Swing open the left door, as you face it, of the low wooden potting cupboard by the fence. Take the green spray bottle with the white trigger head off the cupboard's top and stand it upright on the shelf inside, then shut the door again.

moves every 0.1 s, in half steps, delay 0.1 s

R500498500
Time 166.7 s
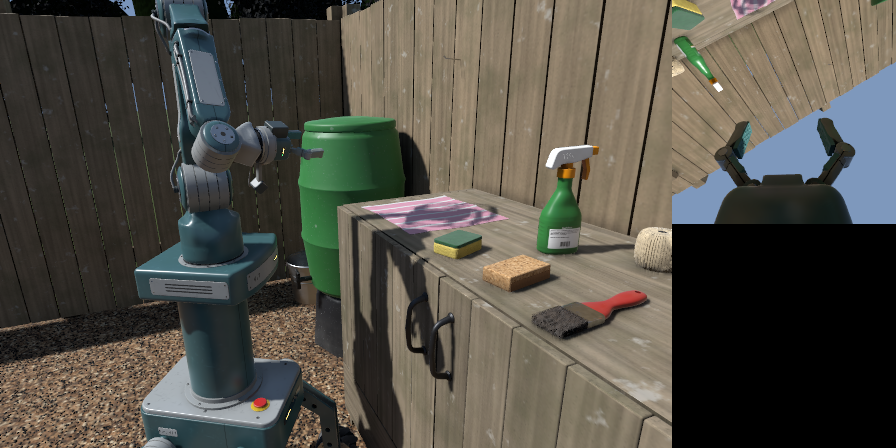C517 R483525468576507564443462572070

E506491
E520470
E534449
E538443
E528458
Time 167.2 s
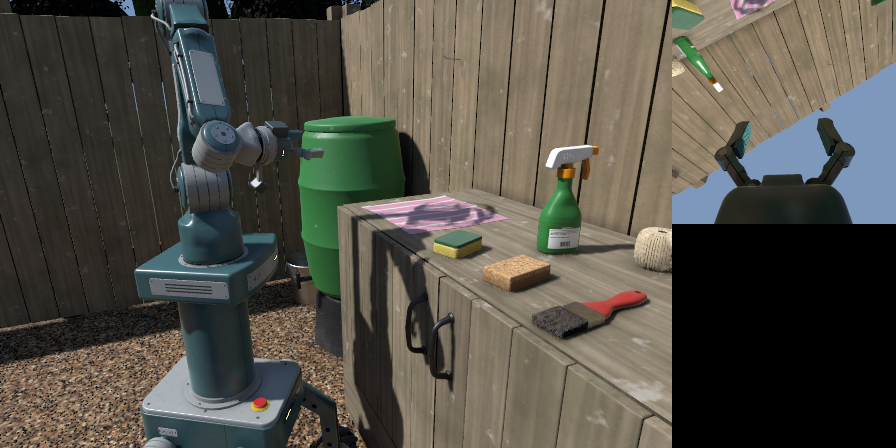C517 R484525468576507564443462572070

hold
hold
hold
hold
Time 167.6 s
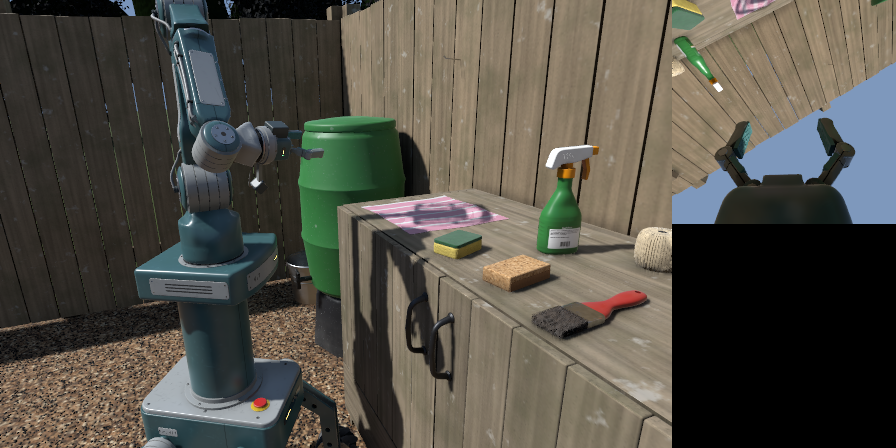C517 R484525468576507564443462572070

hold
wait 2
B498497502
B493491506
B488483511
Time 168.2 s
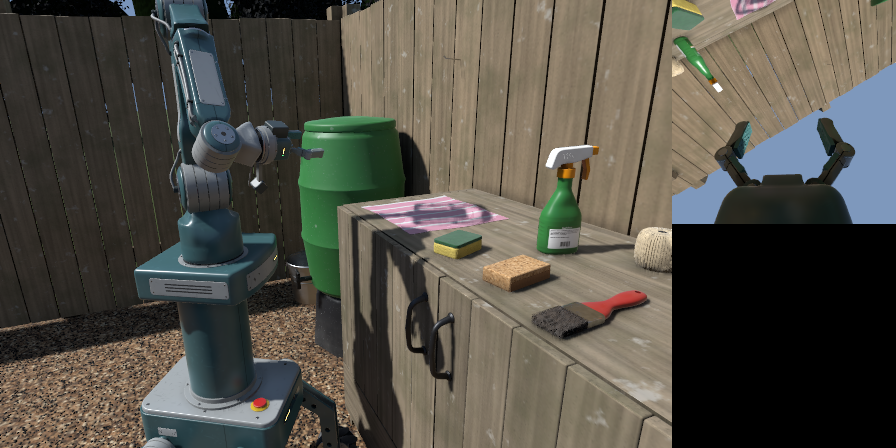C517 R483525469576507564442462572070

B483475516
R497498492 B479469520
B475464524
B471459528
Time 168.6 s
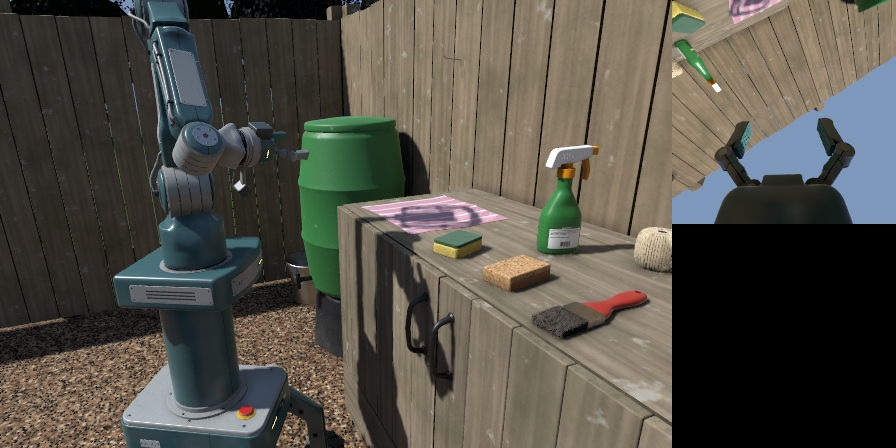C517 R475525462573507568439462569070

B468454531
B466450534
B464447536
B462444538
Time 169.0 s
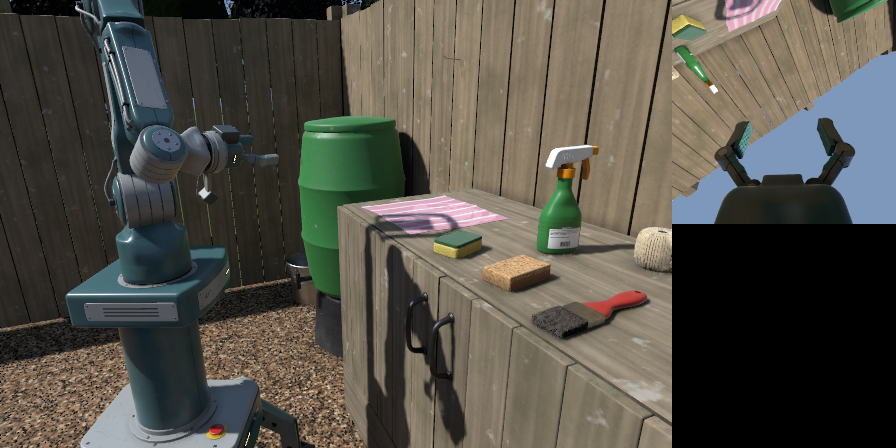C517 R460525451566507575432462563070

B461442539
B460441539
B460441539
B461441539
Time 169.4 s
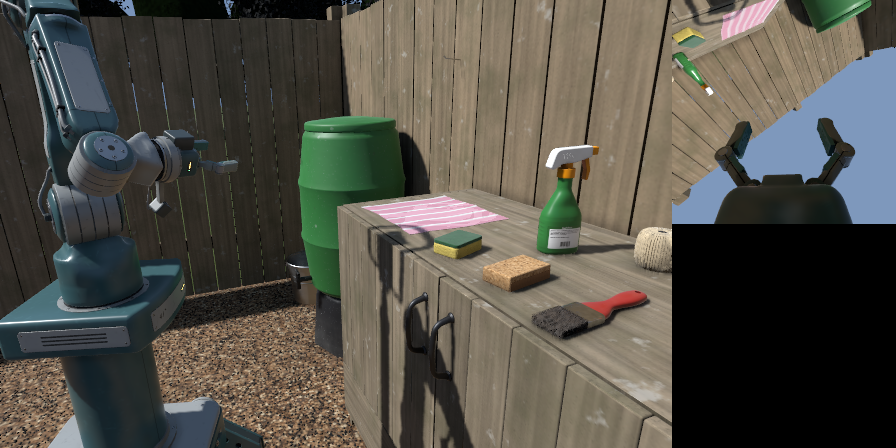C517 R444525435557507582426462555070

B462443538
B463445537
B465449535
B468453532
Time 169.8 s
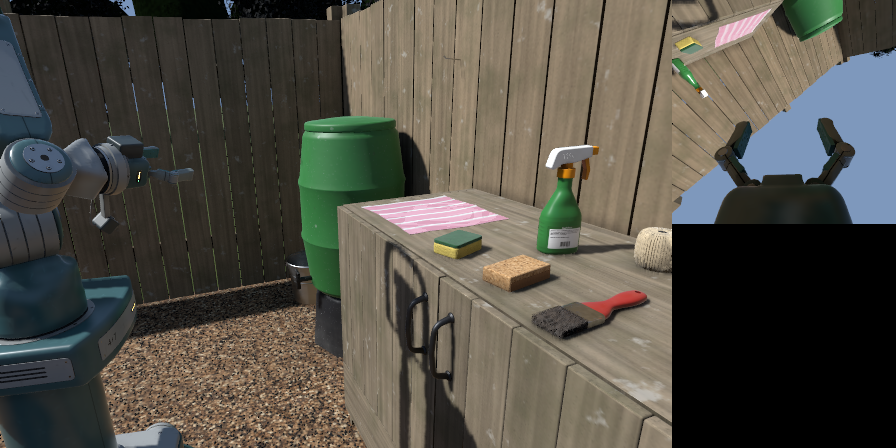C517 R431525418547507588420462546070

B471458528
B475463525
B478469521
B482475517
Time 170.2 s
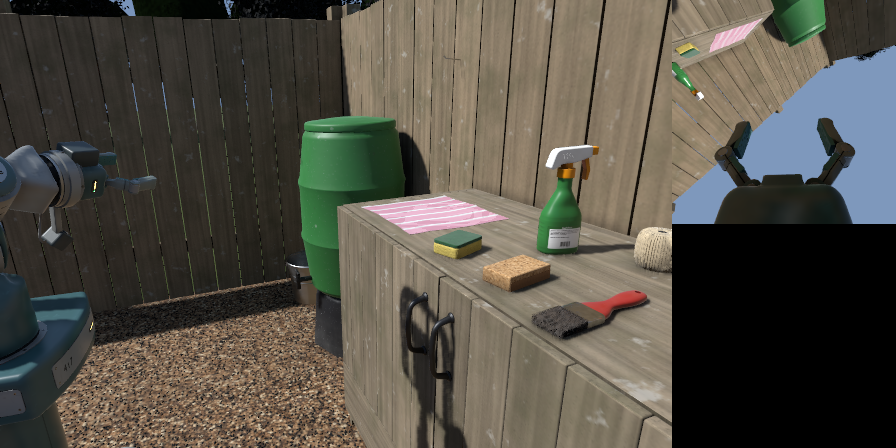C517 R422525404540507592416462539070

B487481513
B492488509
hold
hold
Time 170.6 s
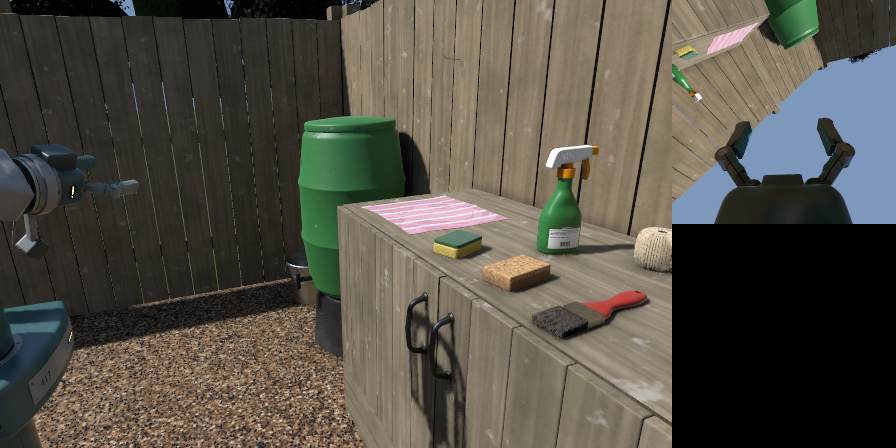C517 R419525398536507593415462536070

hold
hold
hold
hold
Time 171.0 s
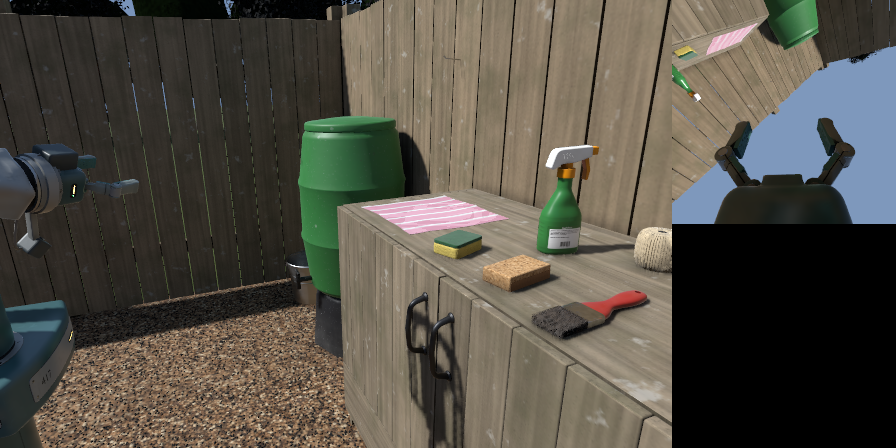C517 R419525399536507593415462536070

hold
hold
hold
R504502501496498499480
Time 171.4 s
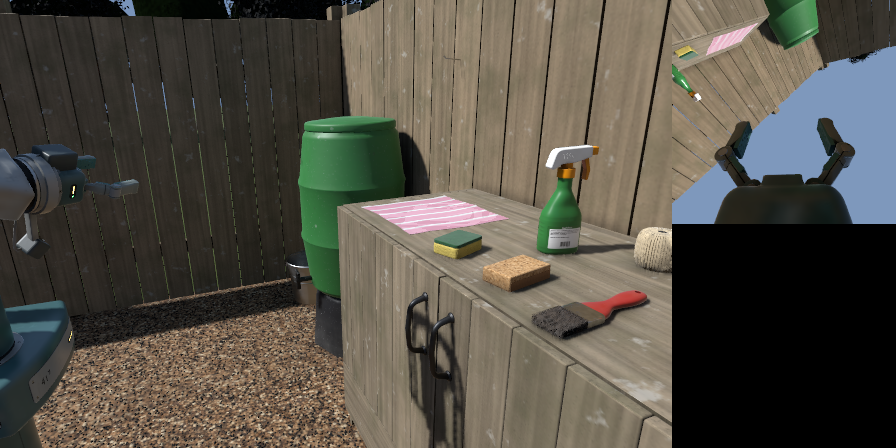C517 R419525399536507593415462536070

R507508504493496496500
R516520509486494491500
R523530514481492488500
R529538520475490486500
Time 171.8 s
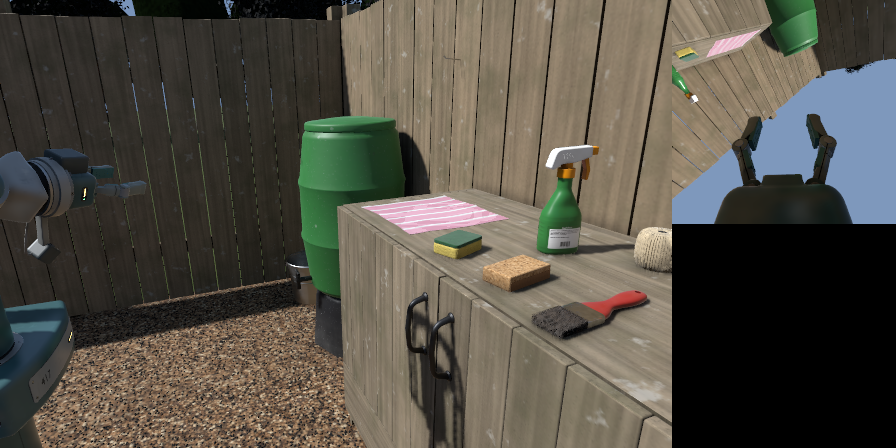C517 R422528400534512593412469536050

R533544523470488482500
R536550526469488480500
R538550527471486480500
R538550527470486482500
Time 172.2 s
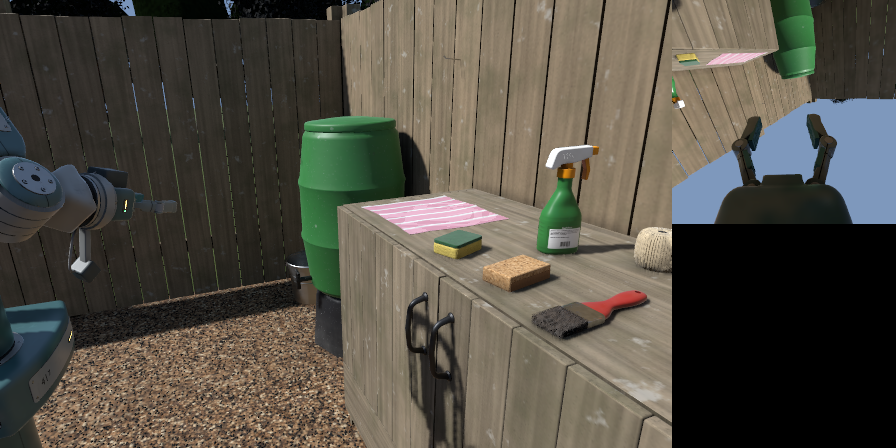C517 R429539406528528592406488532050

R538552527468488481500
R537552529469488480500
R538552531471486480500
R538554531471486480500
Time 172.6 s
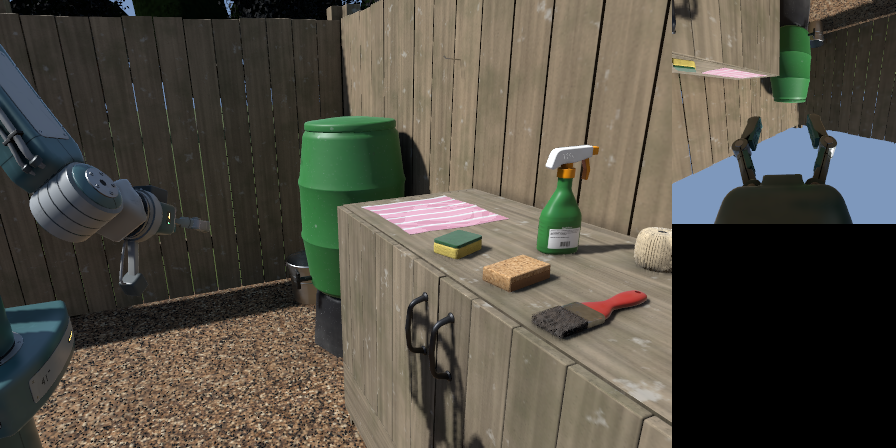C517 R438550412523544586403508522050

R539554529469488480500
R539552529469488480500
R538552531471488480500
R538552531471488480500
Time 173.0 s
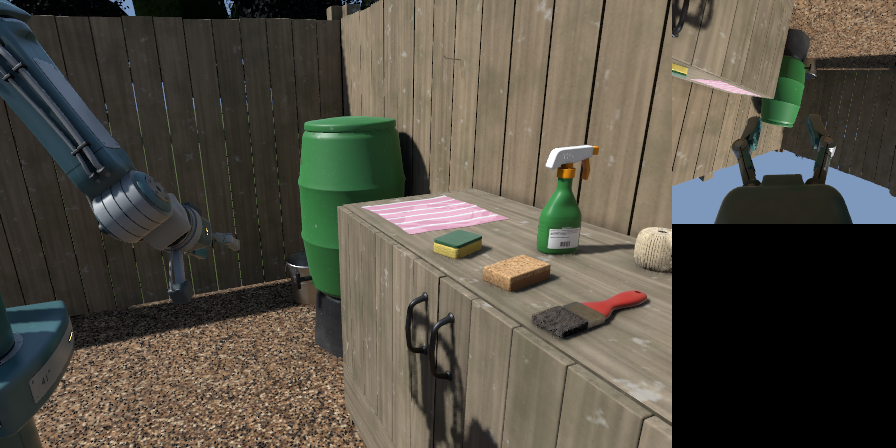C517 R447563419522560577404526508050

R538552531469488480500
R538552531469488480500
R539550529469488480500
R537548529470488482500
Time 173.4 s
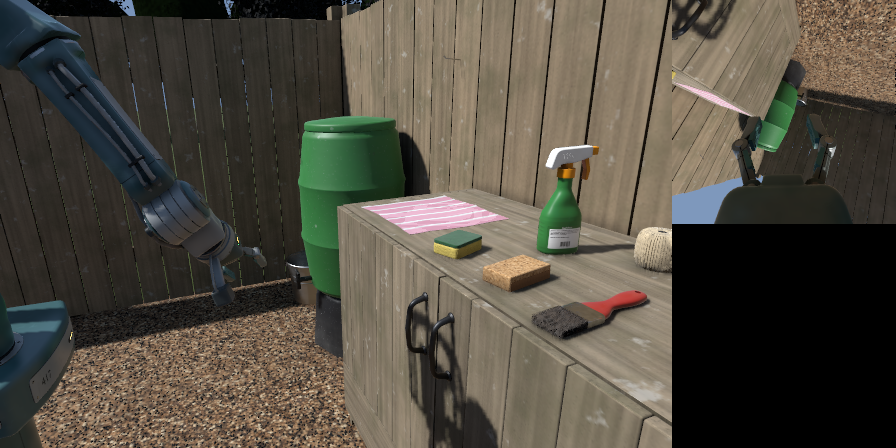C517 R455575426525572564409540491050

R537546529470488482500
R537546529468488481500
R536544526468488481500
R536542526468488481500
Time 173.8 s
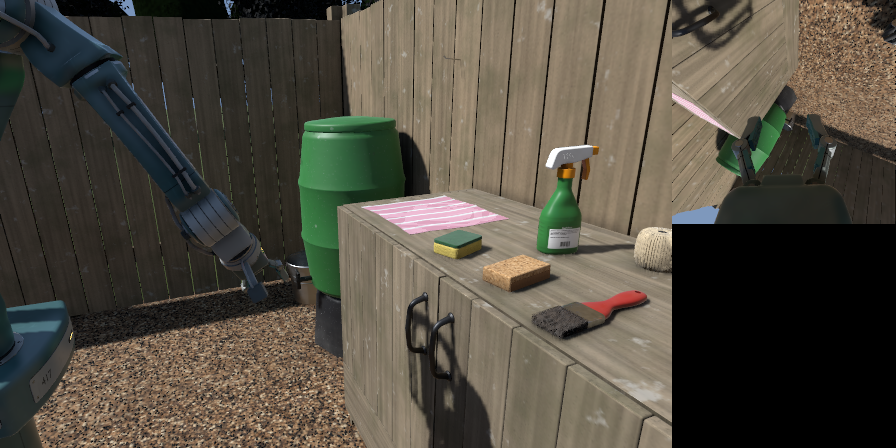C517 R464586432530582549416547472050

R536540526468488481500
R534538525470488482500
R534536524470488482500
R534536524468488481500
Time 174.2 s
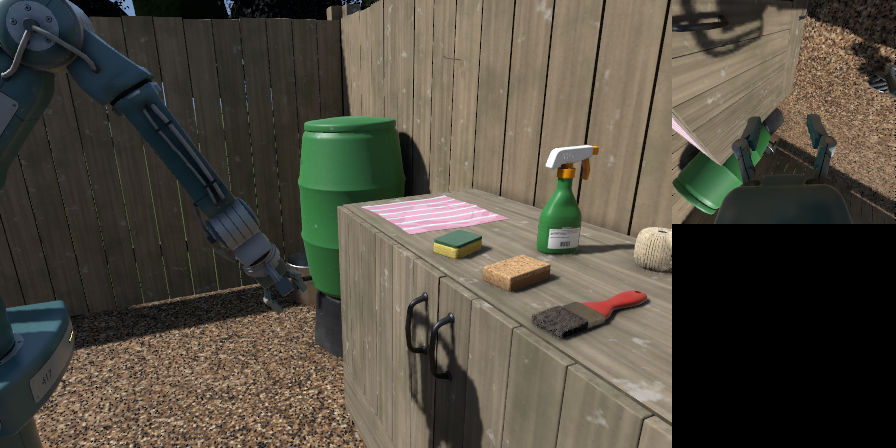C517 R472595437537587532426549453050

R534534524468486481500
R534530524468486483500
R535528522468488483500
R534526524468488483500
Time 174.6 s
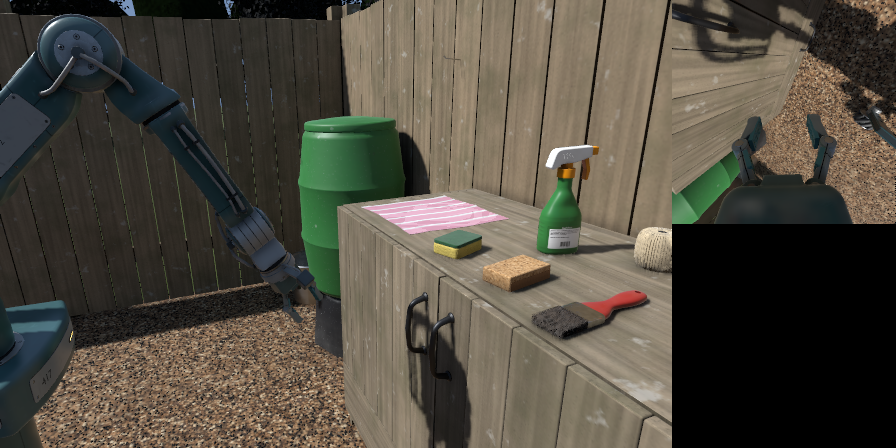C517 R480603443546588515438544435050

R534524524468486483500
R533522523467486485500
R533522523469488486500
R533522523469488486500
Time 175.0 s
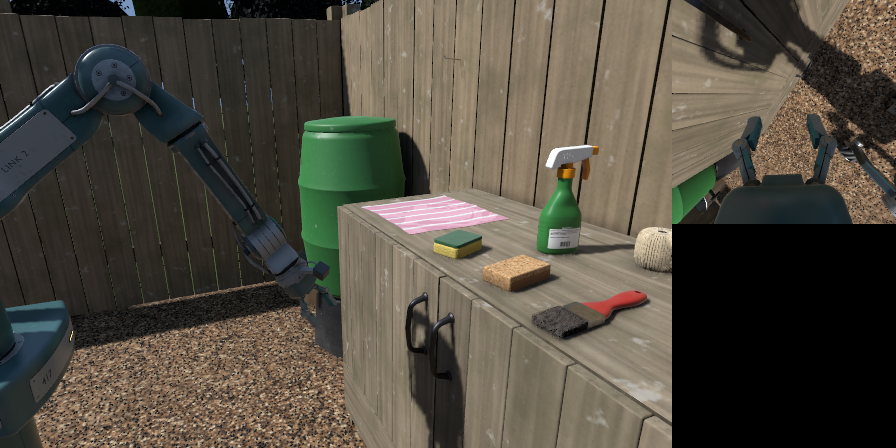C517 R487610448555584499450532420050

R531520522466486487500
R529518522466486487500
R529516522466488487500
R525512521470490488500
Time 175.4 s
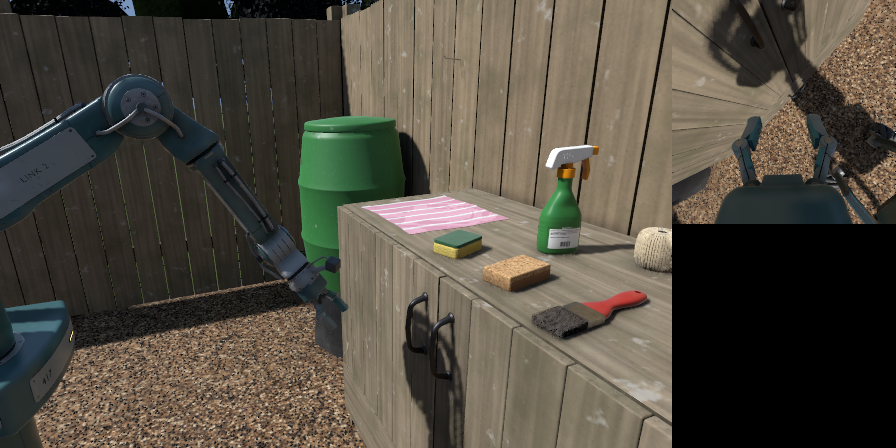C517 R494615453563576485461515409050

R520508517476492490500
R513506511483494493500
R509502505489496496500
R504498501
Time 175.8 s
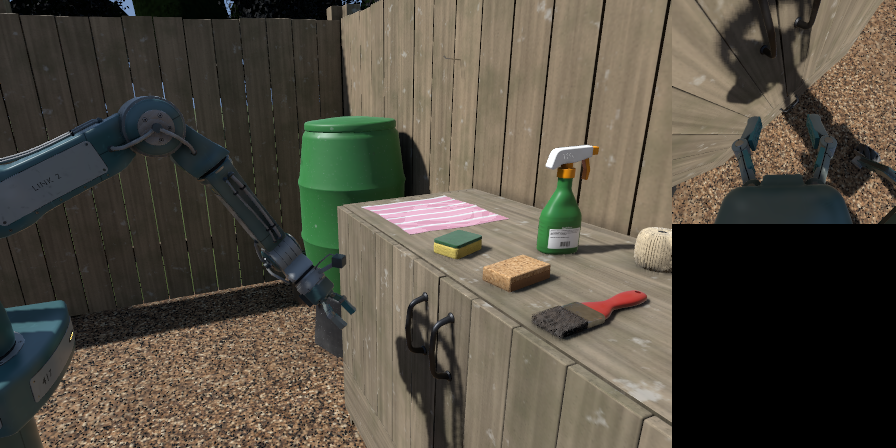C517 R498617456568569477466501406050

R500496500
hold
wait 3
R499496496
R499494496
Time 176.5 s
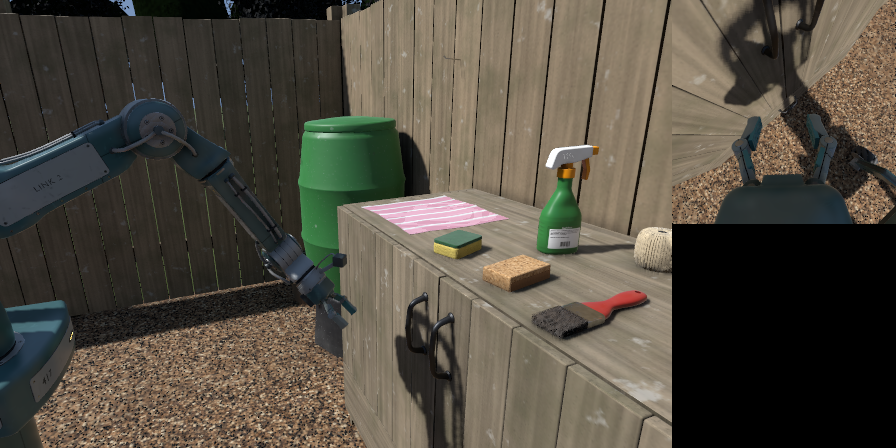C517 R499617457569569476467500406050

R499494496
hold
hold
hold
R503496497500498500486
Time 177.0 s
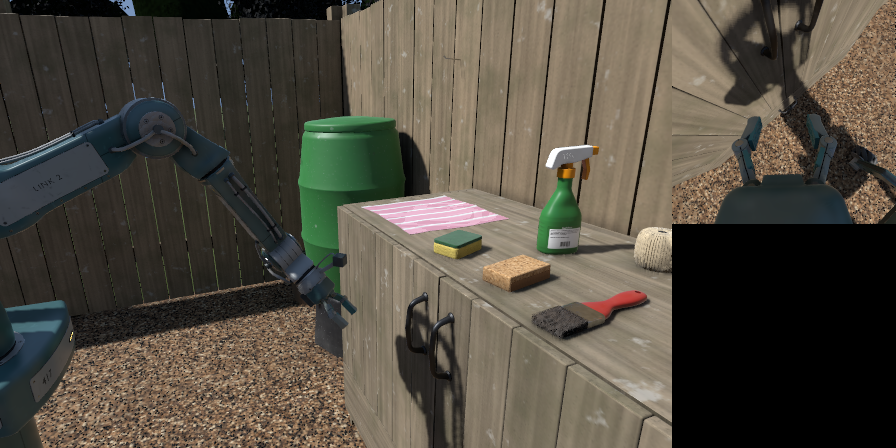C517 R499617456569569476467500406050

R512498495
R528500492
R546502487
R565502481501498498500
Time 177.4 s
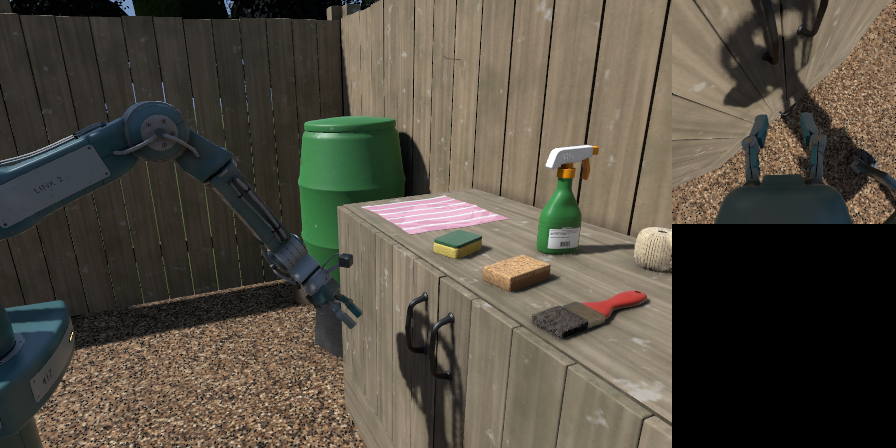C517 R503617455569569476468500405036

R580502479
R581504477500498500500
R569502480
R559498481
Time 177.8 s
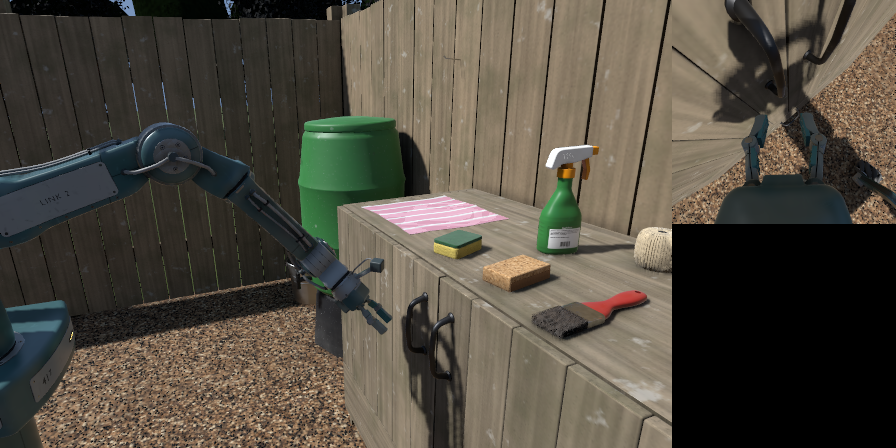C517 R520619451569568477469500405036

R552496483
R545496483
R531496487
R518496491501498498464
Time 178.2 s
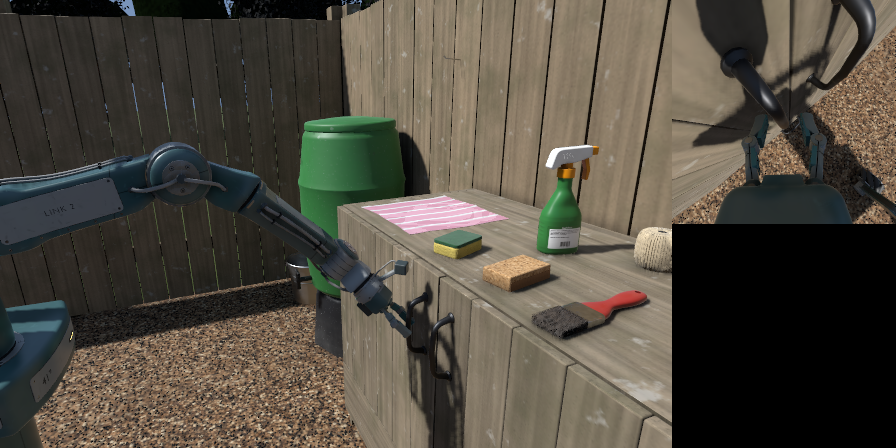C517 R531619448569568477469500405036

R508496496
R501496498500500500500
hold
hold
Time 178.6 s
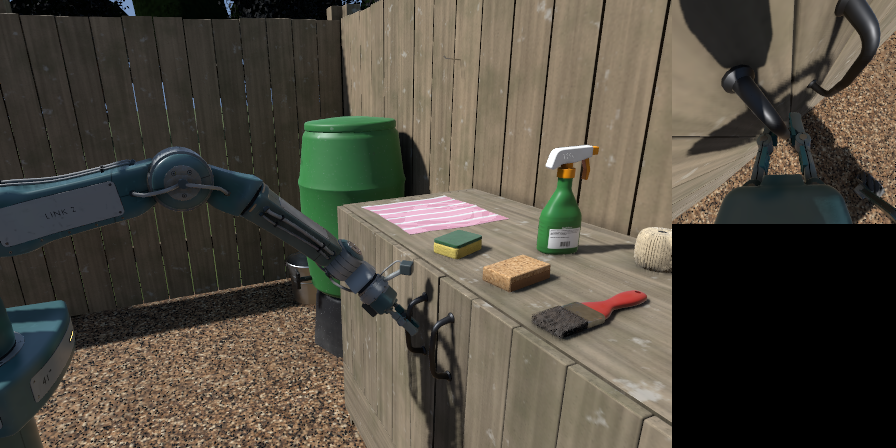C517 R532619448570568477469499405011

hold
R495498496
R487498494
R474498490501500498500
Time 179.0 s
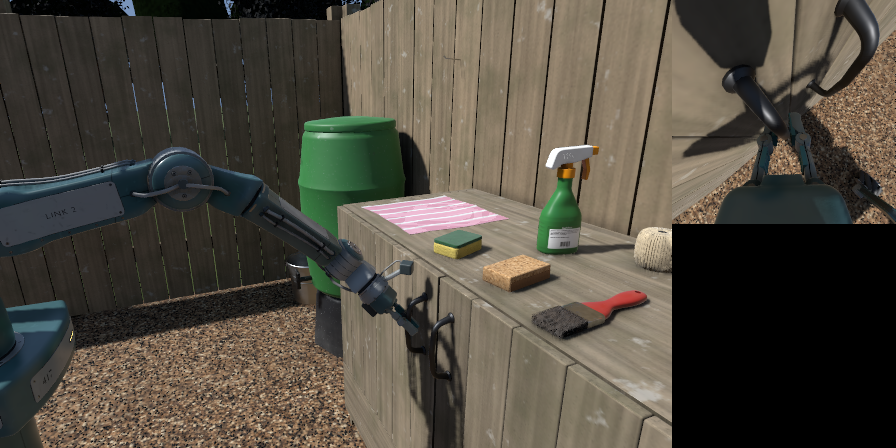C517 R532619448569568477469499405011

R454498485501502498500
R434498483
R414498481503502499500
R399498482
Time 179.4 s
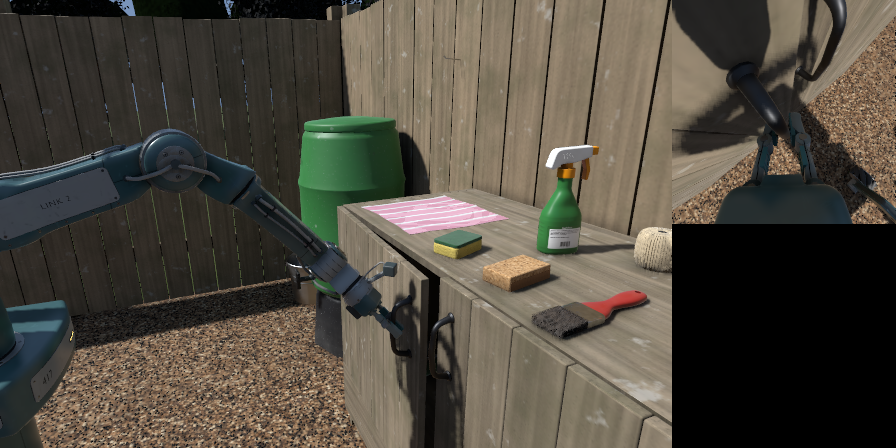C517 R521619445569568475469497405011

R390498484502502501500
R388498490502504501500
R388498496
R389500500502502501500
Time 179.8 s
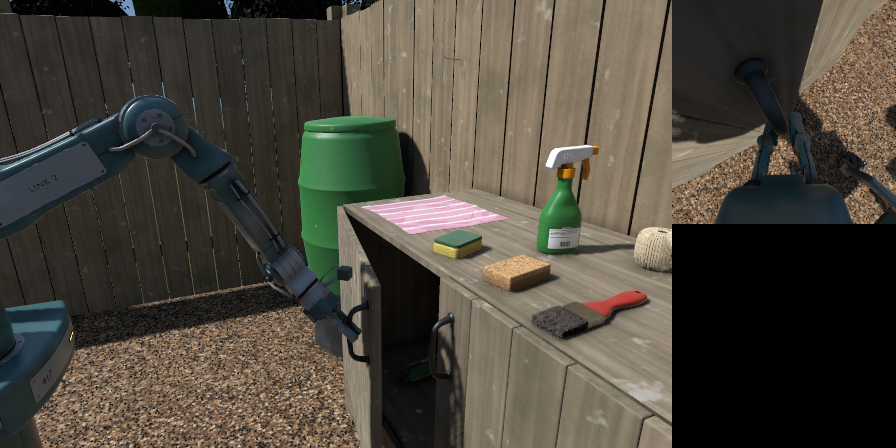C517 R498619443569568474467497406011

R389500507502502501500
R389500511
R390500517500502500500
R390500522
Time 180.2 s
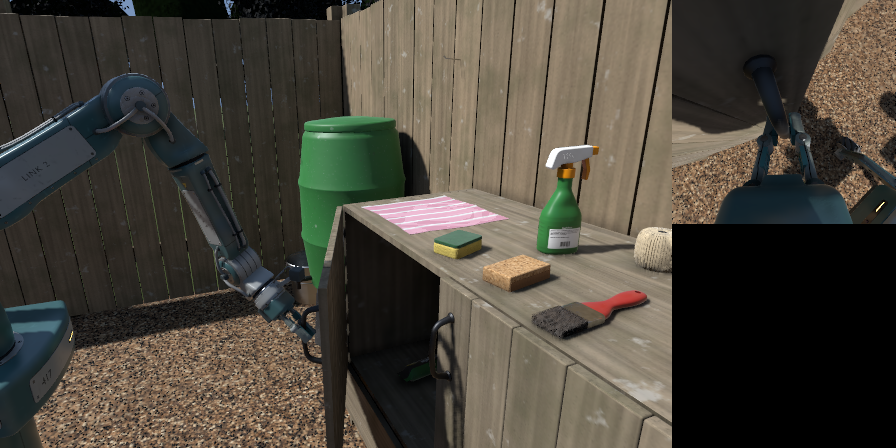C517 R475619444568568473465498406011

R392500529502502501500
R393500533
R396502538
R396502543502500501500
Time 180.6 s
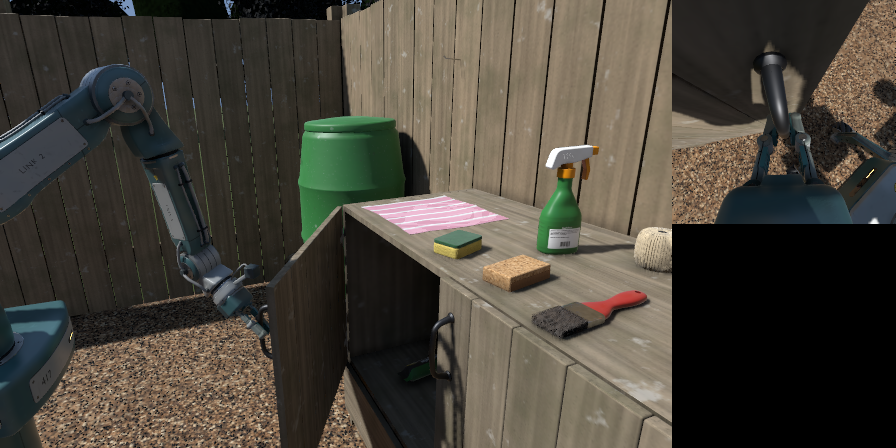C517 R451619449567568472463498407011

R398502549502502501500
R400502552
R402500557
R405500560501498503500
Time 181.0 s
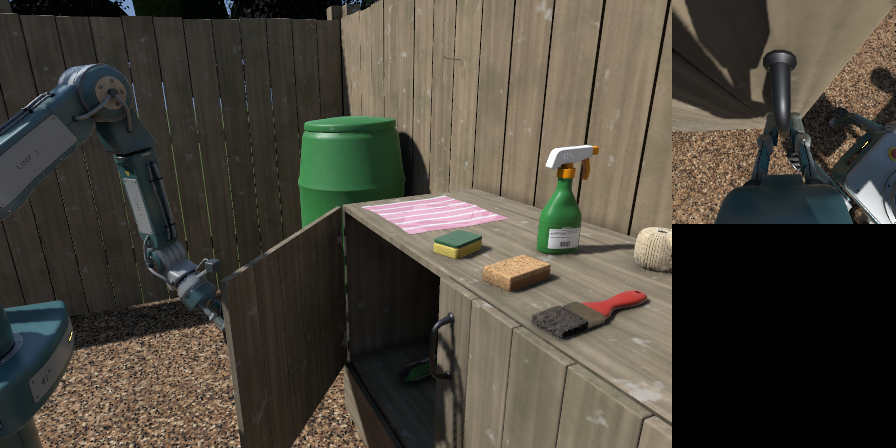C517 R430619459567568471462498408011

R409500563
R410500566
R412498571499500502500
R416498574
